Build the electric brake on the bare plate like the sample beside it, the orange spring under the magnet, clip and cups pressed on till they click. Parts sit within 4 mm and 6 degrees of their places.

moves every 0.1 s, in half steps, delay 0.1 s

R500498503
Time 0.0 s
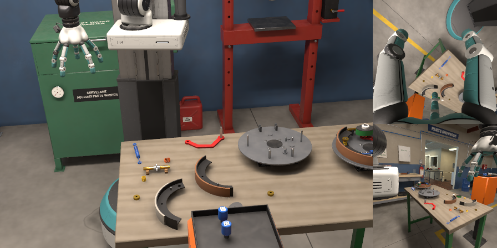C529 R397657673500600500599500488158t500410647i585472647m553573647r447573647l415472647e433542753

Ri502499499l498499499
Ri510497495l490497495
Ri519494489l481494489
Ri518494489l482494489
Ri516495489l484495489
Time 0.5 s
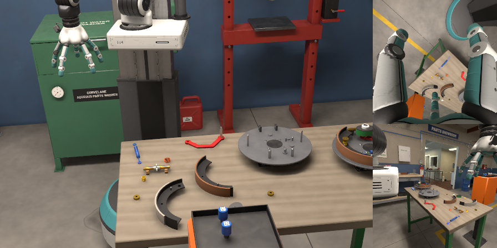C529 R397657673500600500599500488158t500410647i601467638m553573647r447573647l399467638e433542753

Ri512496491l488496491
hold
hold
R499502501
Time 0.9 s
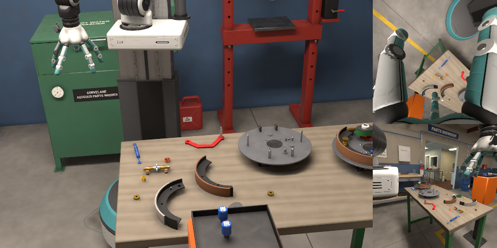C529 R397657673500600500599500488158t500410647i613463629m553573647r447573647l387463629e433542753

R500512503t500504500m498497500r502497500
R503524506500502500500t500507500m496494500r504494500
R515544511500504500500t500510500m494492500r506492500
R532558516500506500500t500510500m494492500r506492500
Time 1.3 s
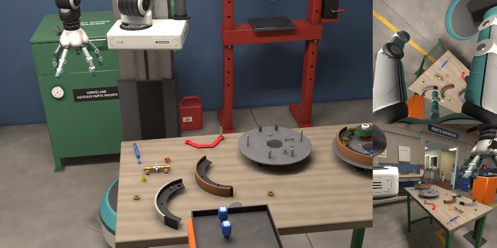C529 R399662673500600500599500487149t500417647i613463629m549567647r451567647l387463629e432543751

R561560528500512500500t500509500m494492500r506492500
R588552540500516500500t500507500m494491500r506491500
R603536548497518500500t500505500m494491500r506491500
R608520550497520500500t500505500m494491500r506491500
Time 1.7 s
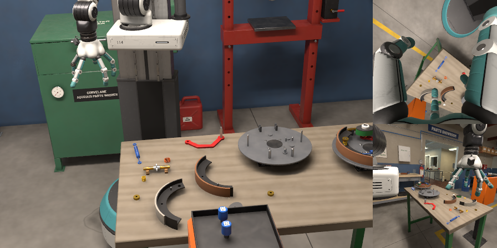C529 R416674681499600500597501476125t500428647i613463629m541556647r459556647l387463629e437542752

R611508550500520500500t500506500m494491500r507491500
R611504550501520499500t500507500m493491500r507491500
R610506549500522497500t500508500m493491500r507491500
R610510549500522497500t500508500m493491500r507491500
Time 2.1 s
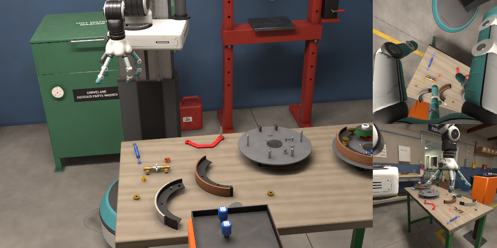C529 R440676691499600500592501461103t500435647i613463629m534546647r467546647l387463629e443540761

R608518547500522497500t500508500m493491500r507491500
R606528548501520499500t500508499m493491497r507491497
R600544545501518499500t500508500m493490493r507490493
R591558540500518497500t500509500m493490490r507490490
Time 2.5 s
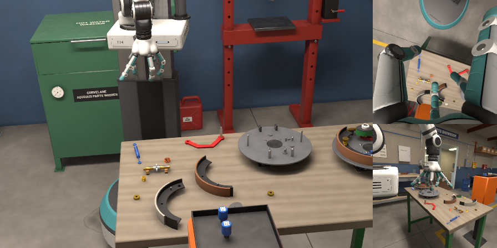C529 R463682701498600500585501447077t500446646i613463629m525535644r475535644l387463629e447540762

R571572532500514497500t500510500m494491488r506491488
R551578522500510497500t500511496m494492492r506492492
R527570511500506497500t500512492m494492496r506492496
R510554504500504497500t500511489m495493499r505493499
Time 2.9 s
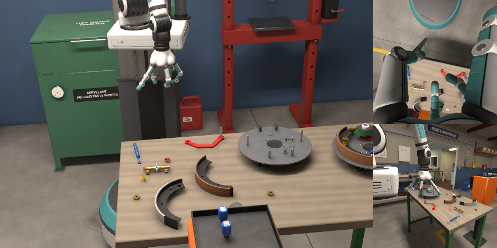C529 R475698706499600500580501440050t500459643i613463629m517524633r483524633l387463629e456544747

R500534503t500510490m498497500
R499516501t500510493m498497499
R499506501t500509497
R499500501t500507499
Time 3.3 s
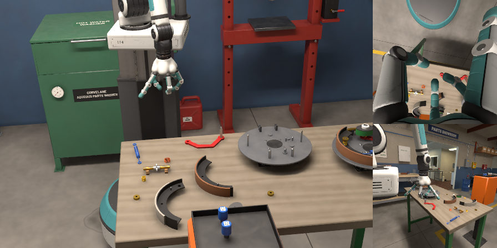C529 R476703706500600500580500440034t500472633i613463629m514519633r486519633l387463629e459547742

Rt500496502m498498499r502497499
Rt500505495i498501502m494492495r506492494l502501502
Rt500503499i500500499m500500501r499500500l500500499
Ri500500499m501502501r498502501l500500499
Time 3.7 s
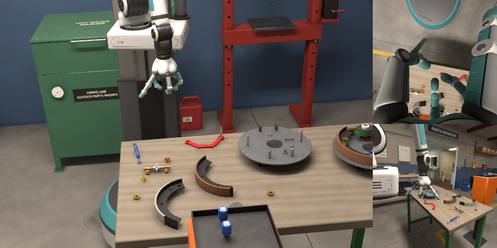C529 R476703706500600500580500440024t500476631i611464630m511515630r489514630l389464630e459546742

R497498503i501500499l499500499
Rt500500501
R497498503
hold
hold
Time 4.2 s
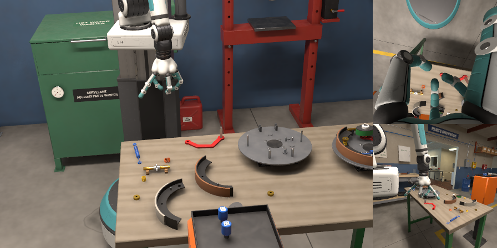C529 R475703706500600500580500440030t500477632i613464629m513519632r486518632l387464629e459546742

hold
B504506500
B510515500
B518527500
B524536500
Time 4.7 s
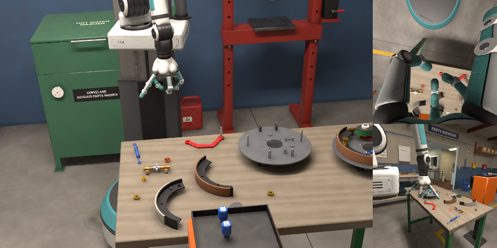C529 R478703704500600499580499440030t500477632i613464629m513519632r486518632l387464629e464546737

B530544500
B533549500
B535552501
B535552501
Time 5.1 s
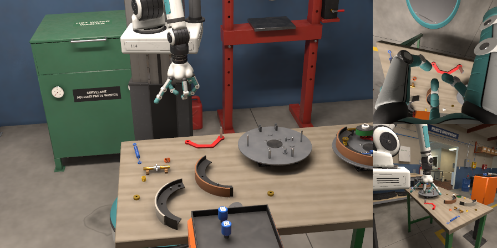C529 R497703688500600500580500440030t500477632i613464629m513519632r486518632l387464629e483546721

B534550500
B531546500
B526539500
B520530500
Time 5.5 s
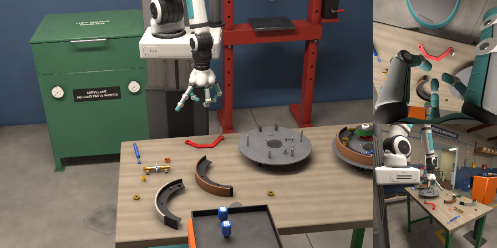C529 R517703671500600500580500440030t500477632i613464629m513519632r486518632l387464629e501546706

B513520500
B506509500
hold
hold
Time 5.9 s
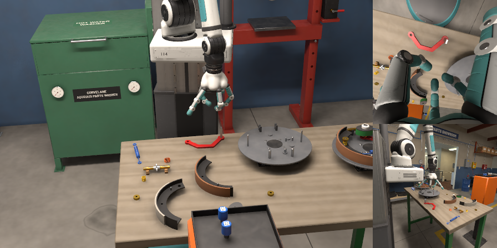C529 R523703665500600500580500440030t500477632i613464629m513519632r486518632l387464629e506546702

R499500501 B500500500
R503510500e503512497
R503524500e503526500
R500536500e500538500
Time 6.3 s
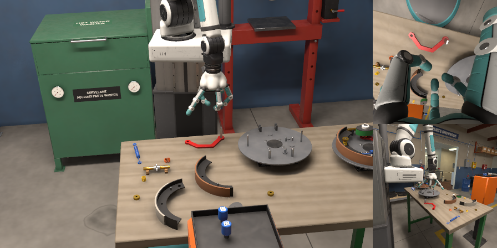C529 R523705666500600500580500440030t500477632i613464629m513519632r486518632l387464629e506549701

R496546502e503546494
R496552502e505548488
R497546503e504546493
R499540501e501542499
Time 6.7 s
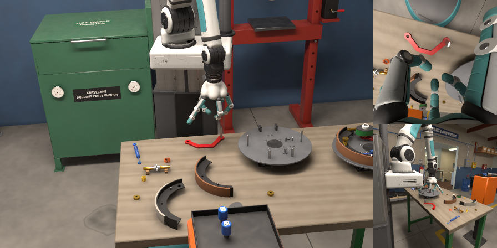C529 R523715666500600500580500440030t500477632i613464629m513519632r486518632l387464629e507559699

R499538501e501540501
R499538501e500540500
R499538501e501540501
R499536501e500540503
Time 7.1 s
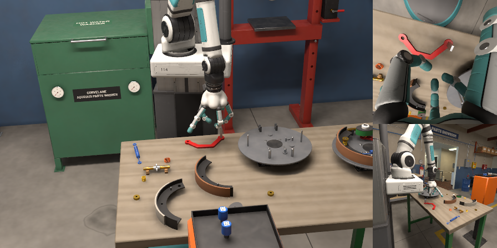C529 R523724665500600500580500440030t500477632i613464629m513519632r486518632l387464629e507568699

R499538501e500540503
R497538503e500542503
R497540503e500542500
R499534501e497538506
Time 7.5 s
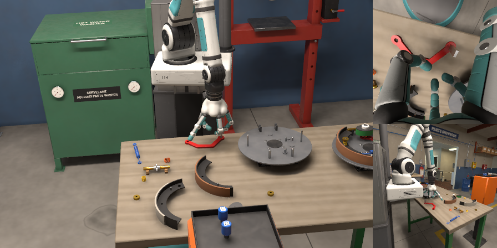C529 R523733666500600500580500440030t500477632i613464629m513519632r486518632l387464629e507576700

R499524501e494532513
hold
hold
hold
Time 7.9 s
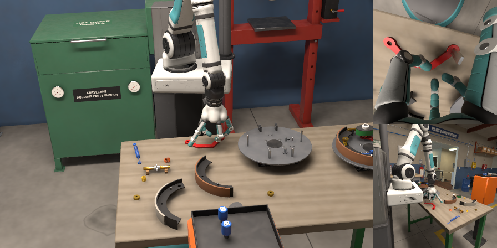C529 R523737666500600500580500440030t500477632i613464629m513519632r486518632l387464629e506580702

hold
hold
R497506500
R497516500
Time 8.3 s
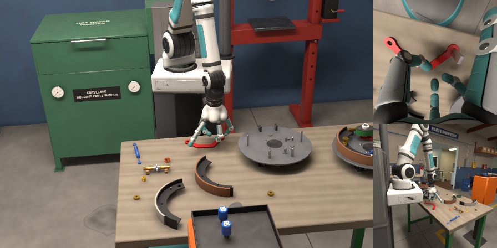C529 R523737666500600500580500440030t500477632i613464629m513519632r486518632l387464629e506581701

R496524499
R497530500
R497528500
R497524503
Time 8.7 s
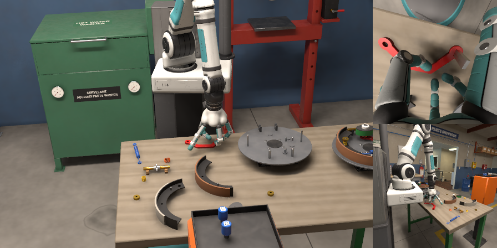C529 R523743665500600500580500440030t500477632i613464629m513519632r486518632l387464629e509584695

R497516503
R499510501
R499504499
R499504501
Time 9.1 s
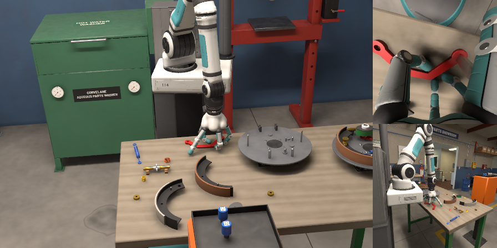C529 R522746665500600500580500440030t500477632i613464629m513519632r486518632l387464629e510586692

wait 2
Rt500501501m500499501r501500501
Rt500504501m498497501r503497501
hold
Rt500504500m498496500r503497500
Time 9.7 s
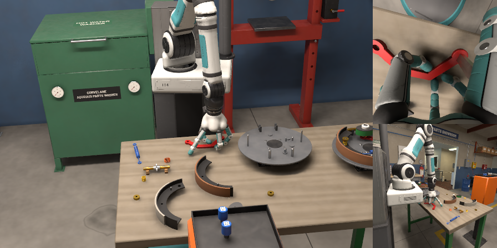C529 R522746665500600500580500440025t500480632i613464629m512517632r488517632l387464629e510586692

Rt500504500m497496500r503496500
Rt500499500
Rm498497501r500500501
Rm497496500r499501500
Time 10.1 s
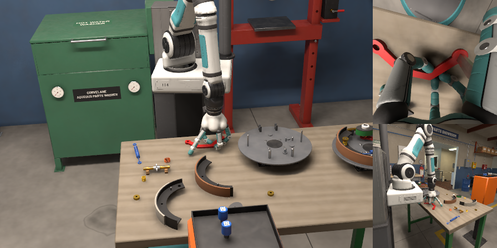C529 R523746665500600499580500440019t500482632i613464629m510513632r490514632l387464629e510586692

Rm499498500
Rt500504498i499500501m499498498r502497498l501500501
Rt500508495i494502505m497496496r505494496l506502505
Rt500511493m496493494r506491494
Ri494502505l506502505
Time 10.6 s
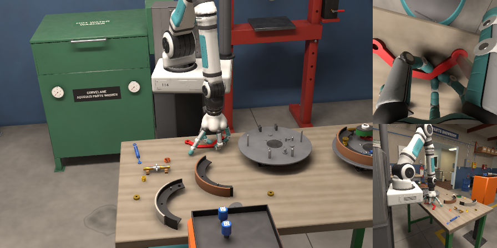C529 R523746665500600500580500440016t500482631i610465632m508512631r491513631l390465632e510586692

R499500501i494502505r503493495l506502505
R499498501i494502505
R499494501i494502504l506502505
R497488503i494502504m497491494l506502505
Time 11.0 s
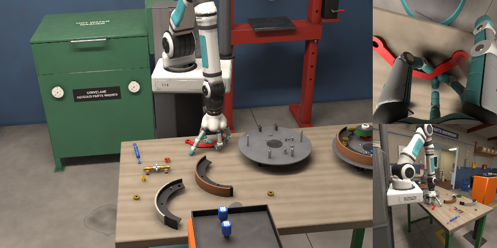C529 R522746665500600499580500440015t500482631i603467638m507513632r492513631l393465634e510586692

R499478501501498499500i493502504l506502505
R501466501501494499500i493502504l506502504
R507448501500488500500i493502504r502492496l505501503
R518430498500478500500
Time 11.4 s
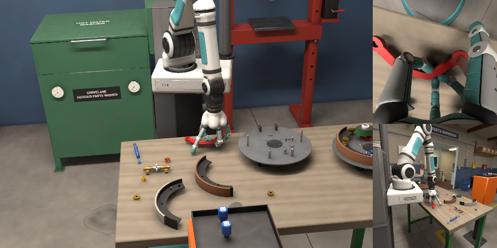C529 R523741665500600500582500442015t500482631i595469642m507513632r492513631l400468640e507581699

R539420495500464500500i496501502m498491494l504501502
R558422493500454500500i497501501r502492495l505502503
R572434490500446500500
R580450486501440501500m498490494l504502502
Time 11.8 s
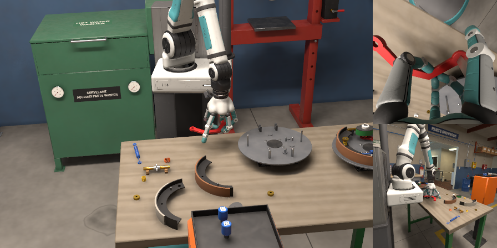C529 R533725664500600499595500468015t500482632i590471645m507512632r492513632l405469643e504576712

R586462486500438500500
R587472487500436500500
R587478487501436499500r501492495l503501501
R589484486501436499500
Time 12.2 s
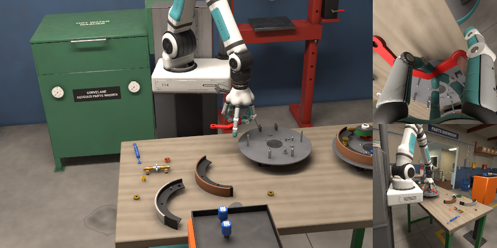C529 R552717661499600500599501515015t500482632i589471645m507512632r492512632l408471644e510578712

R590488485500436500500
R590492485499438499500m499490493
R591498486500438497500
R590504487501440499500
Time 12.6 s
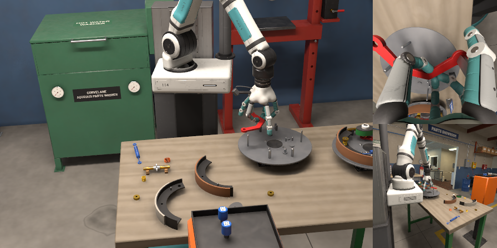C529 R572715657500600500581500558015t500482632i589471645m507512632r492512632l411471645e520582707

R583516489500448500500
R569528490499456499500
R544538494499470499500
R518538498500484497500m500489493r500492495
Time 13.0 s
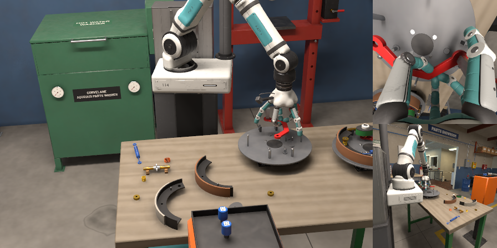C529 R589720654500600500554500584015t500482632i589471645m507512632r492512632l411471645e531589702

R503528500
R497514500
hold
hold
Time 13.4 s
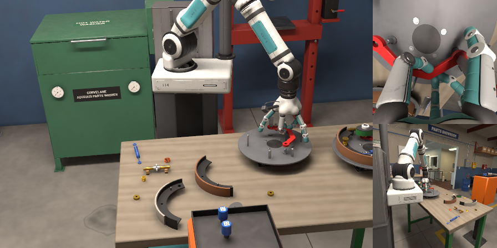C529 R590726654501600500551499586015t500482632i589471645m507512632r492512632l411471645e533591700

hold
Ri508497495r499492495l492497495
Ri510497495l491497495
Ri510497495l491497495
Ri509497494l491497494
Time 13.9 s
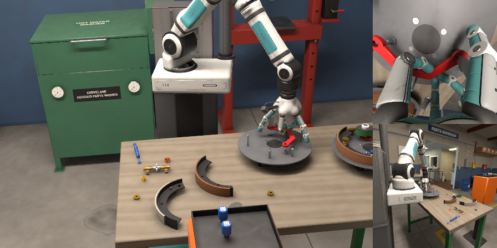C529 R590726654501600500551499586015t500482632i597468641m507512632r492512632l404469641e533591700

Rl492497494
Rl492497494
Ri506498495l492497494
Ri506498495l493498494
